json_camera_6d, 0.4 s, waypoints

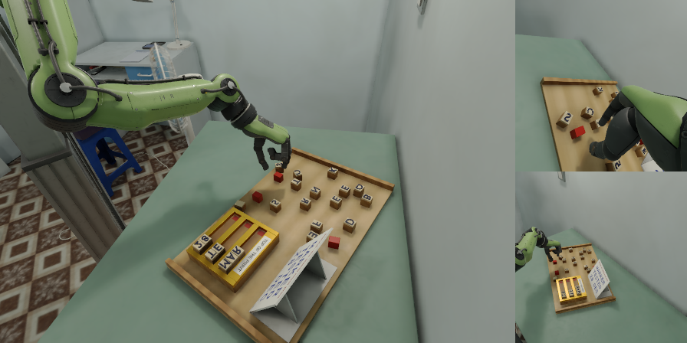R 44 -18 736, 10 85 51, 99 -7 -8, 18, tips 15 24 124, 15 70 126, 7 43 74, -10 41 66. Base. Camera 1361, -8 -76 -64
{"arm": {"position": [0.044, -0.018, 0.736], "rotation": [0.036, -0.517, 0.855, 0.995, -0.065, -0.081], "gripper": 0.018, "thumb": [0.015, 0.024, 0.124], "index": [0.015, 0.070, 0.126], "middle": [0.007, 0.043, 0.074], "ring": [-0.010, 0.041, 0.066]}, "base": [0.000, 0.000, 0.000]}

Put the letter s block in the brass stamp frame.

{"arm": {"position": [0.058, -0.038, 0.777], "rotation": [-0.069, -0.489, 0.870, 0.994, -0.103, 0.021], "gripper": 0.017, "thumb": [0.015, 0.024, 0.124], "index": [0.014, 0.070, 0.126], "middle": [0.007, 0.044, 0.074], "ring": [-0.010, 0.041, 0.066]}, "base": [0.000, 0.000, 0.000]}
